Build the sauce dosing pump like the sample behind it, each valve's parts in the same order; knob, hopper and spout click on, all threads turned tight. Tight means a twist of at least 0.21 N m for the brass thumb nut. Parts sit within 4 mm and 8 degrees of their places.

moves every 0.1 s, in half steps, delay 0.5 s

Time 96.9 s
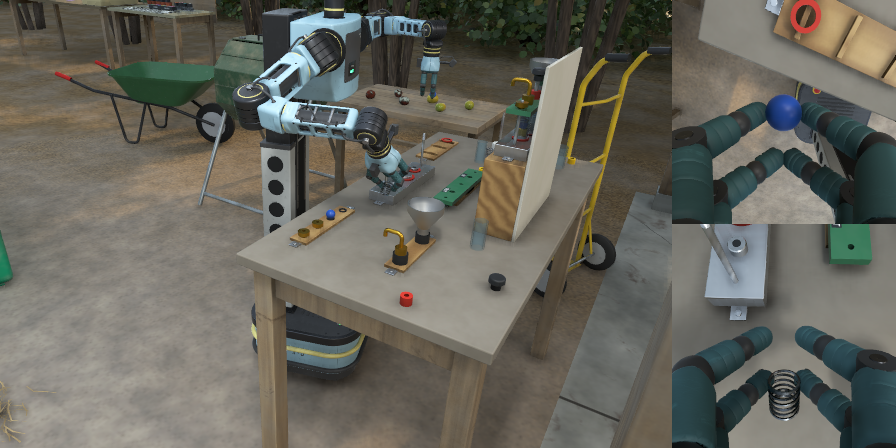C527 R538628571533577555586500448015t518484631i519516631m481515631r481484631e451582575 L587611744500600500480500402020t519517631i519482631m481493627r481507627e543560807

R498522502533500481500e563632567
R502526510531498483500e563596548
R504528507531498483500r500529487e554552524
R500528500527500484500e549538519
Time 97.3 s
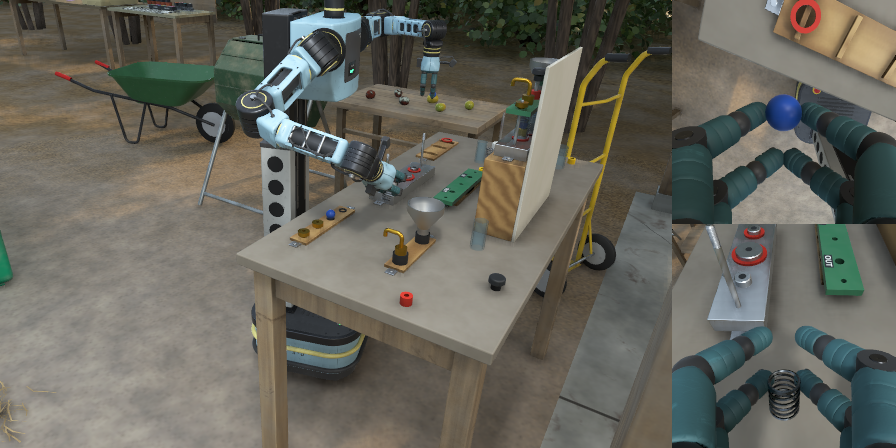C527 R537631571544553573586500448015t518484631i519516631m481515631r481484631e452587576 L587611744500600500480500402020t519517631i519482631m481493627r481507627e543560807

R498530498525500485500e550536516
R498524500518500490500e541526512
R498514502511500494500r500528485
hold
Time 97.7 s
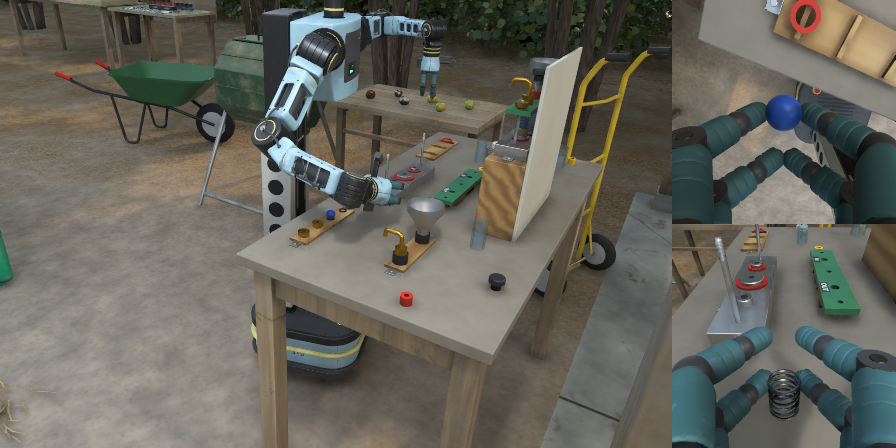C527 R537634571550531581585500448015t518484631i519516631m481515631r481484631e461606585 L587611744500600500480500402020t519517631i519482631m481493627r481507627e543560807

hold
hold
hold
R498502500
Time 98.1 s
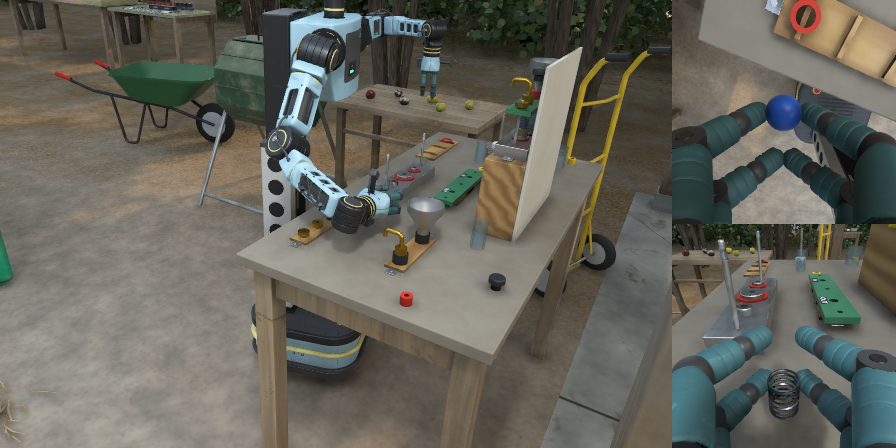C527 R538639571552514584585500448015t518484631i519516631m481515631r481484632e470612588 L587611744500600500480500402020t519517631i519482631m481493627r481507627e543560807

R498506500r500528484
R498510502
R496512503
R496512503r500527484
R496512503
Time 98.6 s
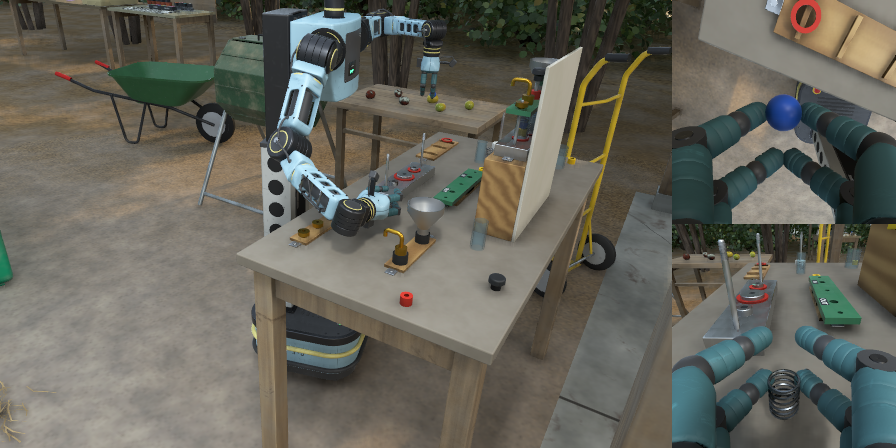C527 R538639571552513584585500448015t518484631i519516631m481516631r481485632e471613588 L587611744500600500480500402020t519517631i519482631m481493627r481507627e543560807

R496508503
hold
hold
R498500500
